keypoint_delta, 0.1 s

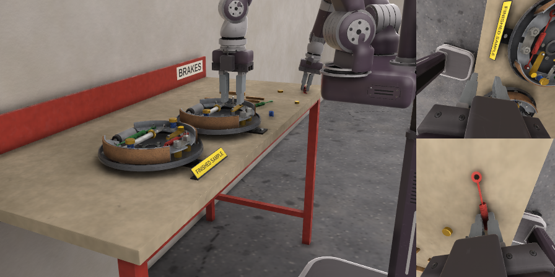R 425 403 1855, -19 98 4, 97 19 -17, 12. L 57 255 1067, -1 100 1, -91 -1 42, 32. Base. Camera 1269, -1 32 95, 100 2 0

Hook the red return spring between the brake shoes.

R496480496511503498488498502 L500500501500500500500500500 B500500500
